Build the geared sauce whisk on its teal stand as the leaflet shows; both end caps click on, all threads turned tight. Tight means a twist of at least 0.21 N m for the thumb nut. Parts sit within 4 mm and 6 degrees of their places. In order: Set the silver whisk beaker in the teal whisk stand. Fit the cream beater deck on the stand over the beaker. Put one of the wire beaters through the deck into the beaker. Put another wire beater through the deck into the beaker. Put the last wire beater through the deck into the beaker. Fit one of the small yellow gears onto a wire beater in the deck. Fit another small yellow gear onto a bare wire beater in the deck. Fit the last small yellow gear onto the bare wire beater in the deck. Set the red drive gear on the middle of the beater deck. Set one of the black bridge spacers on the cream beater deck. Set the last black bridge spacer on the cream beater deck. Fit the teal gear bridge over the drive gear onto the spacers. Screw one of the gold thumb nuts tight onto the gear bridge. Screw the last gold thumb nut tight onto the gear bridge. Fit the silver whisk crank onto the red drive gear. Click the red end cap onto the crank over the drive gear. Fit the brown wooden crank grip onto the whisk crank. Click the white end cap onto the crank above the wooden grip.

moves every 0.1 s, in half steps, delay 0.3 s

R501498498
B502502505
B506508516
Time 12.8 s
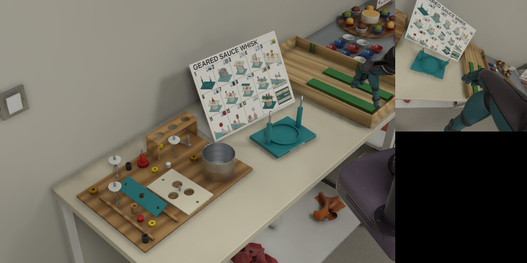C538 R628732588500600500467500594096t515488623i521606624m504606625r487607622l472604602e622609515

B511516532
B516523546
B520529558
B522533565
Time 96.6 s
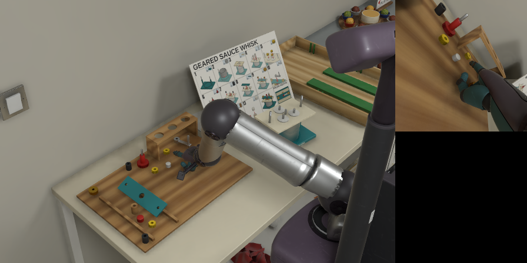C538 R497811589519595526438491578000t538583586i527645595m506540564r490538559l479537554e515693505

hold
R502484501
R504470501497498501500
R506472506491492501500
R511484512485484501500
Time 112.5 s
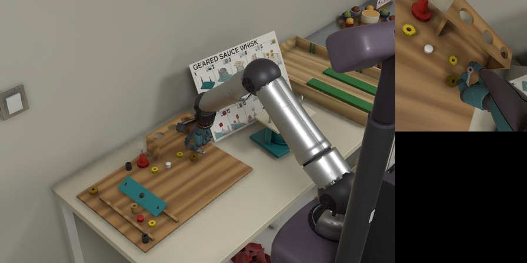C538 R506802601533592478449537577000t538583586i527643597m506540564r490538559l479537554e542685538

hold
hold
hold
R503478499
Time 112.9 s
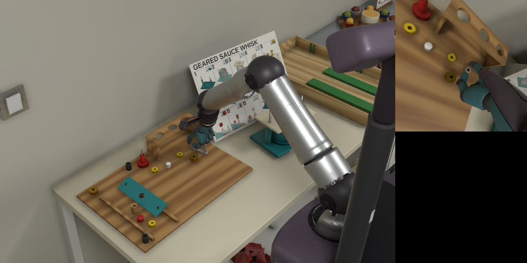C538 R508800601533592478449537577000t538583586i527643597m506540564r490538559l479537554e544682537

R503458499
R503444499
R503448499
R500466500
R500484500
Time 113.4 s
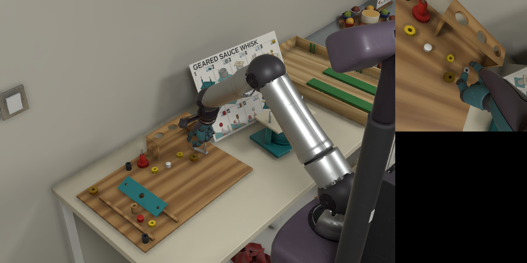C538 R508796601533592478449537577000t538583586i527643597m506540564r490538559l479537554e545681536

hold
hold
R503498499t500500499
Rt502494509i499496505m500499504
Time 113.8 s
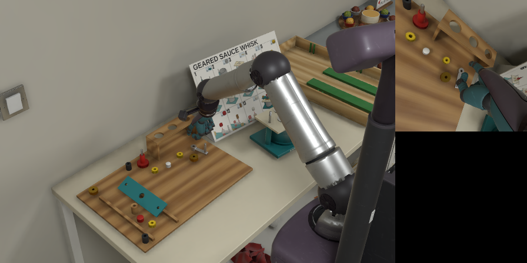C538 R508790601533592478449537577000t538583586i527643597m506540564r490538559l479537554e547677534

Rt502473527i499487514m499499522r500500501
Rt491435539i497472522m500526552r500500502l500500501
Rt481423528i498470520m501559554r500501505l500501504
Rt480439511m501558535r500501504
Rt485462497i500491504m501535509
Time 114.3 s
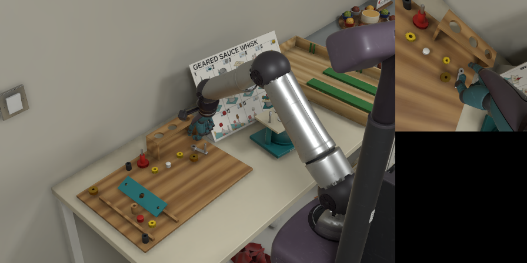C538 R508789601533592478449537577004t540567605i526635607m505538579r490538560l479537554e547677534

Rt492482496m500518500r500501501
Ri500501500m500510499r500501501l500500501
Rt498497499r500501501
Rr500501501l500501501
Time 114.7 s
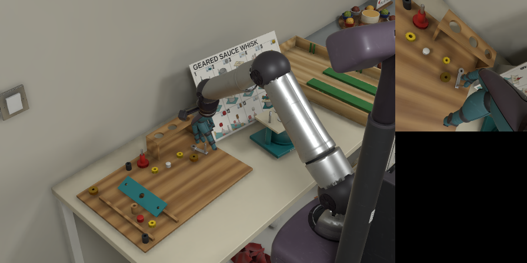C538 R508789601533592478449537577089t519496626i524605625m506596626r490539564l479538558e547677534

Rr500500501
R503496499t500510502i500494501m500494500
R500482500t500516502i500488501m500488500
R498468499t500515501i500490500m500488500
R493472502504510501500t500510500i500494499m500488500
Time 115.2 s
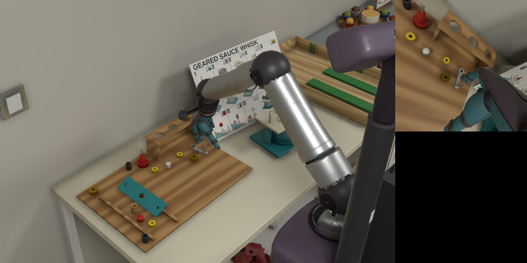C538 R508789601533592478449537577096t515488623i524605625m506606625r491540565l479539559e547677534

R487486502507520504500t500508499i500493499m500488500
R480502504511532506500t500511500i500490500m500488500
R475508504513538506500t500511500i500490500m500488500e461514479
R473510506515540507500t500511500i500489500m500488500
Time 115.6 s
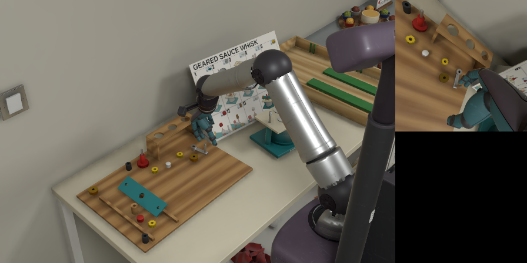C538 R507785601531592478451536580070t515506625i524591626m506590625r491540566l479539559e546676532

R472510508515540505500t500508500i500489500m500495500
R471512505515540505500t500502500i500495500m500495500
R471512505515540507500t500502500i500496500
R473512506515540507500t500505499i500496499m500496499
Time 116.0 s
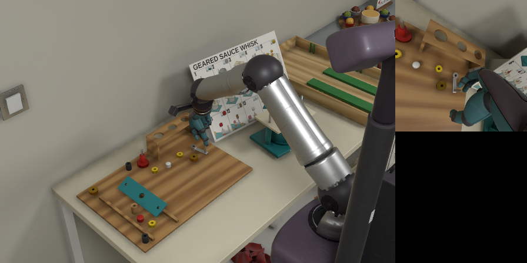C538 R502787602524595478468529590045t515517625i524580626m506577625r491540566l479539559e541677528

R473510506515540507500t500500499i500498500m500499500
R473512506515540507500t499500500
R471512505515540507500t500499500
R473514504515540505500
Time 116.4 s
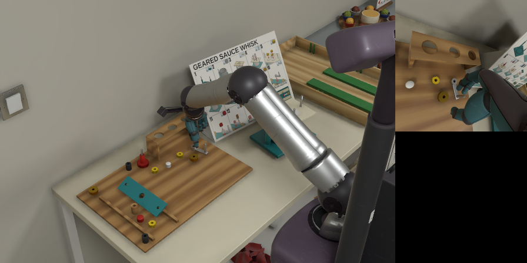C538 R496789603515597482491519598034t515522625i524572626m506571625r491540566l479539559e531682523

R473512506515540505500
R473512506515542507500
R473512506513542506500
R478512503513540506500
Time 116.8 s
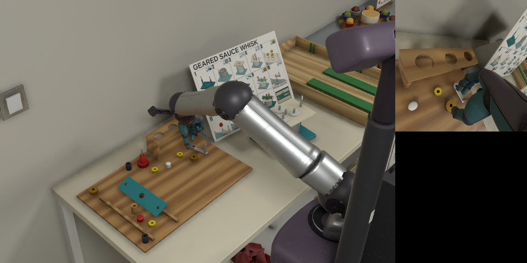C538 R491792605507599489516510598034t515522624i524571626m506571625r491540566l479539559e522690517

R482514503513536506500
R487522502509524503500
R491528501
R495522503
